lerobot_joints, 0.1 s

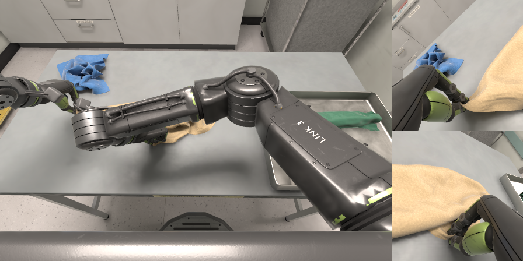R joints 78 -19 -99 83 57 -115 143, 367 130 836, 2 -1 -100, 74 -68 2, 0, tips 14 37 125, 23 47 124, 7 48 125, -10 42 56, -22 42 51. L joints 83 84 -95 118 61 -49 39, 443 360 876, 0 -1 -100, -99 10 0, 0, tips 14 -41 125, 25 -46 124, 8 -50 125, -10 -43 56, -22 -41 51. Torso joints 374. Base. Head 0 58. Camera 89 4 1328, 53 0 -85, 0 -100 0
{"right_j1.pos": 77.7, "right_j2.pos": -18.9, "right_j3.pos": -99.3, "right_j4.pos": 83.2, "right_j5.pos": 56.6, "right_j6.pos": -114.8, "right_j7.pos": 142.7, "right_grip.pos": 0, "right_thumb_x.pos": 13.6, "right_thumb_y.pos": 36.6, "right_thumb_z.pos": 125.1, "right_index_x.pos": 22.5, "right_index_y.pos": 46.6, "right_index_z.pos": 124.5, "right_middle_x.pos": 6.8, "right_middle_y.pos": 48.4, "right_middle_z.pos": 125.3, "right_ring_x.pos": -9.9, "right_ring_y.pos": 42.4, "right_ring_z.pos": 55.9, "right_little_x.pos": -21.9, "right_little_y.pos": 41.9, "right_little_z.pos": 50.8, "left_j1.pos": 83.0, "left_j2.pos": 84.1, "left_j3.pos": -94.6, "left_j4.pos": 118.5, "left_j5.pos": 60.9, "left_j6.pos": -48.8, "left_j7.pos": 39.4, "left_grip.pos": 0, "left_thumb_x.pos": 13.7, "left_thumb_y.pos": -41.0, "left_thumb_z.pos": 124.9, "left_index_x.pos": 25.4, "left_index_y.pos": -45.6, "left_index_z.pos": 124.1, "left_middle_x.pos": 7.7, "left_middle_y.pos": -50.3, "left_middle_z.pos": 125.4, "left_ring_x.pos": -10.0, "left_ring_y.pos": -43.1, "left_ring_z.pos": 55.9, "left_little_x.pos": -21.7, "left_little_y.pos": -41.4, "left_little_z.pos": 51.0, "t1.pos": 373.7, "forward.pos": 0.0, "left.pos": 0.0, "turn_left.pos": 0.0, "pan.pos": 0.0, "tilt.pos": 58.0}

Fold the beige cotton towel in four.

{"right_j1.pos": 77.6, "right_j2.pos": -18.9, "right_j3.pos": -99.4, "right_j4.pos": 83.5, "right_j5.pos": 56.7, "right_j6.pos": -115.0, "right_j7.pos": 142.9, "right_grip.pos": 0, "right_thumb_x.pos": 18.2, "right_thumb_y.pos": 69.1, "right_thumb_z.pos": 110.6, "right_index_x.pos": 19.2, "right_index_y.pos": 33.5, "right_index_z.pos": 118.5, "right_middle_x.pos": 4.3, "right_middle_y.pos": 34.7, "right_middle_z.pos": 117.6, "right_ring_x.pos": -9.9, "right_ring_y.pos": 42.8, "right_ring_z.pos": 55.4, "right_little_x.pos": -21.5, "right_little_y.pos": 41.9, "right_little_z.pos": 50.8, "left_j1.pos": 83.0, "left_j2.pos": 84.0, "left_j3.pos": -94.6, "left_j4.pos": 118.4, "left_j5.pos": 61.0, "left_j6.pos": -48.9, "left_j7.pos": 39.4, "left_grip.pos": 0, "left_thumb_x.pos": 18.6, "left_thumb_y.pos": -72.1, "left_thumb_z.pos": 110.7, "left_index_x.pos": 18.5, "left_index_y.pos": -33.8, "left_index_z.pos": 118.6, "left_middle_x.pos": 4.4, "left_middle_y.pos": -36.5, "left_middle_z.pos": 117.7, "left_ring_x.pos": -9.9, "left_ring_y.pos": -42.7, "left_ring_z.pos": 55.8, "left_little_x.pos": -21.3, "left_little_y.pos": -41.2, "left_little_z.pos": 51.3, "t1.pos": 373.5, "forward.pos": 0.0, "left.pos": 0.0, "turn_left.pos": 0.0, "pan.pos": 0.0, "tilt.pos": 58.0}
